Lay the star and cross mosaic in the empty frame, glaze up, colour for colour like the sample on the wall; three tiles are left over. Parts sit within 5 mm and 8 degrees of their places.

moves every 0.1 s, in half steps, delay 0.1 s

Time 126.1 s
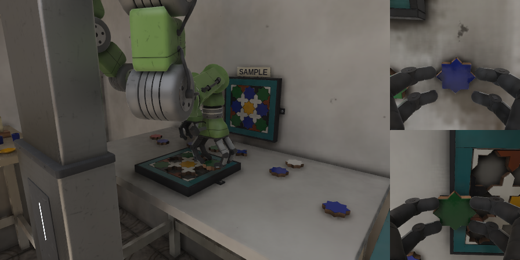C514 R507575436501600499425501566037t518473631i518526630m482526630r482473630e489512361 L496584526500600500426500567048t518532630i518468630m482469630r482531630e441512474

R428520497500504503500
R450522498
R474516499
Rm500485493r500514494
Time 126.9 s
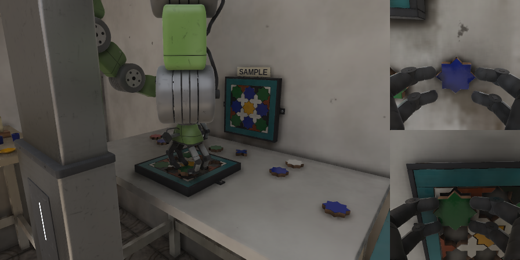C514 R493580436500600500426500568037t518473630i518526630m482526630r482473630e495512359 L496584526500600500426500567048t518532630i518468630m482469630r482531630e441512474

R499502499 L497504500
R497506500 L497508500501502499500
R497508500 L496510499
R499510499 L497510497
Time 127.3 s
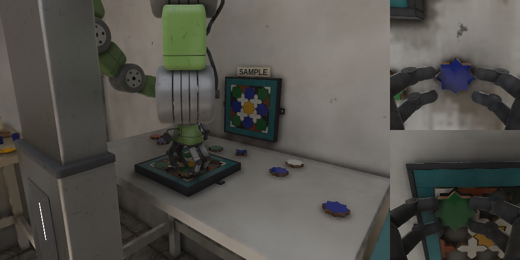C514 R493581436500600500426500568037t518473630i518526630m482526630r482473630e495513359 L496585527500600500426500567048t518532630i518468630m482469630r482531630e440512474

R499510499 L499510499
R499510499 L500508500
R499510499 L499508499
R499510499 L499506499
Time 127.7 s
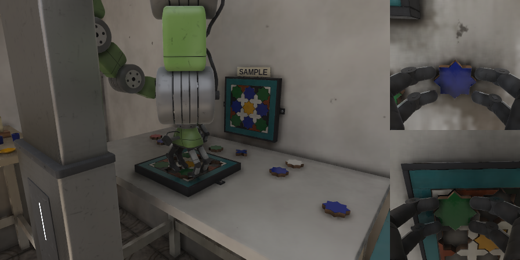C514 R493583436500600500426500567037t518473630i518526630m482526630r482473630e496513359 L496588527500600500426500567048t518532630i518468630m482469630r482531630e440512474

R499506499
hold
hold
Rt500508496i500489495m500489495r500511496 L499500499t500498500i500503500m500503500r500497500
Rt500503499i500496499m500496499r500504499 Lt500496500i500505500m500505500r500495500
